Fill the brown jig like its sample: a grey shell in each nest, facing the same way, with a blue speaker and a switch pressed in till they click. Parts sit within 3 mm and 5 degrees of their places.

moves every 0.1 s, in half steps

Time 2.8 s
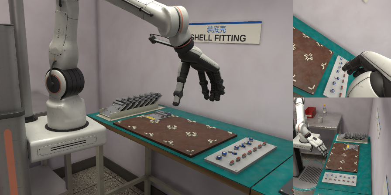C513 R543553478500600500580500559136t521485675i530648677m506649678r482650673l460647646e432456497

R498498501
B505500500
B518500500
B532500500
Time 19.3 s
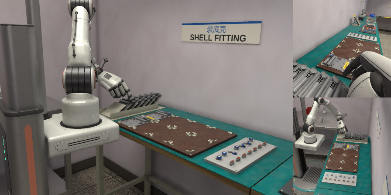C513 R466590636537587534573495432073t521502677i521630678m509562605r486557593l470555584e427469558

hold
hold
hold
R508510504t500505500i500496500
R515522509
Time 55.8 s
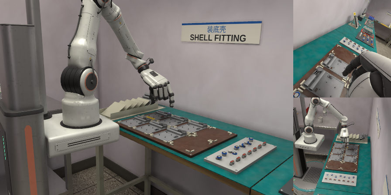C513 R522587594515598511573497432072t521502677i521631678m509561605r486558593l469556583e447460537

R464494607512498490500l500499502
R464494607514498491500
R465492606512498493500
R465492606511498491500l501500500
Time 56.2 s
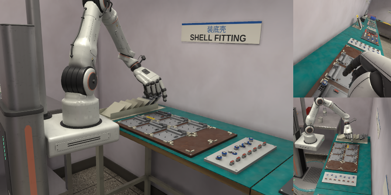C513 R514585620523595519574496432072t521502677i521631678m509561605r486557594l469555585e446464548

R465494606512498490500
R465494606512500490500
R464492607512500490500
R464492604512498490500
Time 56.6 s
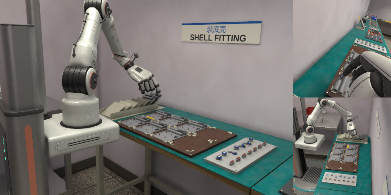C513 R506584644531592526573495432072t521502677i521631678m509561605r486557594l470555585e443472561

R467494602512498490500
R475510596511498491500
R483526584509498492500
R496536555
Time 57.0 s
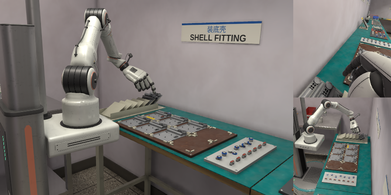C513 R501585663536588531573494432072t521502677i521631678m509561605r486557594l470555585e441483575

R505532525
R508518506
hold
hold
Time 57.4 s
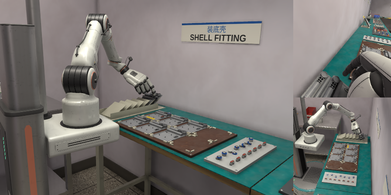C513 R501591669537587533573495432072t521502677i521631678m509561605r486557594l470555585e441487578

hold
R504510502t500503500i500496500
R511522507503500500500t500505500i500494500
R512524508t500505500i500494500
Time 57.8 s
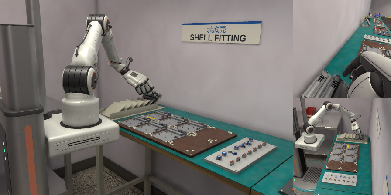C513 R502593670537587534573496432068t521505677i521627678m509561605r486557594l470555585e442488579

R509518505t500505500i500494500
R504508502t500505500i500494500
Rt500505500i500494500
Rt500499500i500494500
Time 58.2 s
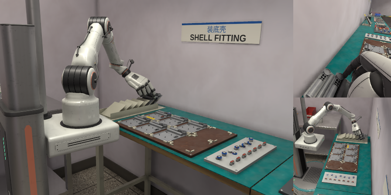C513 R504596671537587534573496432062t521508676i521621678m509561605r486557594l470555585e442490581

Rt500504500i500495500
Rt500512500i501489500m500500497r500501497l500501497
R499500498500498500500t501521500i502483500m500499495r500500496l501500496
Rt501521499i502481499r500500496l501501496
Rt501522499i502480499m500500495r500500496l501501496
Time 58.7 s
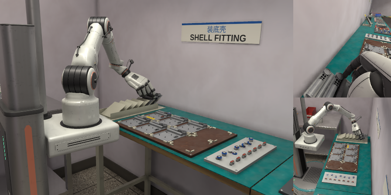C513 R503596671537587534573495432059t522510677i521620678m509561600r486557590l470556580e442490581

R503498497t500521499i501479499m500500495r500500496
R509488505r500501496l500501497
R520476515m500500496r500501496l500501497
R537460529m500500496r500501496l500501497
